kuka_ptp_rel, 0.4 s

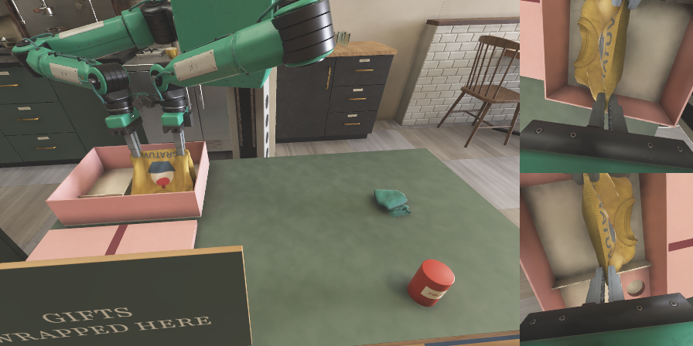R joints 72 55 -85 129 70 -80 -32, 458 -194 151, 13 11 -98, 95 27 16, 6. L joints 95 6 -108 113 79 -75 35, 422 -69 150, 16 1 -99, -95 -26 -15, 7. Torso joints 624. Base. Camera 985 304 541, -77 -18 -61, -21 98 -2

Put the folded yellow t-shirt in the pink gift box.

R: PTP_REL {A1 -1.41, A2 0.95, A3 -0.85, A4 1.68, A5 -2.52, A6 0.72, A7 1.08}
R: GRIP(6.0)
L: PTP_REL {A1 -0.81, A2 -1.30, A3 -0.96, A4 0.78, A5 -1.88, A6 -0.16, A7 2.44}
L: GRIP(6.3)
